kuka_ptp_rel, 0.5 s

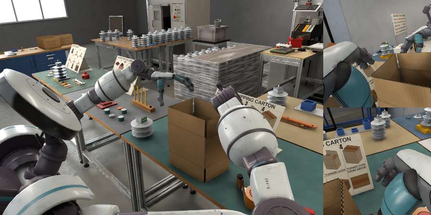R joints 132 51 -79 106 63 -76 105, 851 -163 273, 27 49 -83, 81 -57 -8, 76, tips 21 10 153, 34 106 154, 9 106 154. L joints 111 52 -49 91 115 -59 -11, 817 176 325, 2 -59 -81, -63 62 -47, 119, tips 22 24 146, 30 -140 147, 6 -141 148. Torso joints 291. Base. Camera 26 -706 796, 57 72 -41, 77 -64 -5

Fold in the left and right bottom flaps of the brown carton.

R: PTP_REL {A1 1.17, A2 -1.03, A3 -1.95, A4 4.07, A5 -13.84, A6 -3.57, A7 8.26}
R: GRIP(75.9)
L: PTP_REL {A1 1.42, A2 -8.72, A3 2.18, A4 -7.98, A5 5.06, A6 -9.61, A7 -21.34}
SET_torso({t1 -1.1})
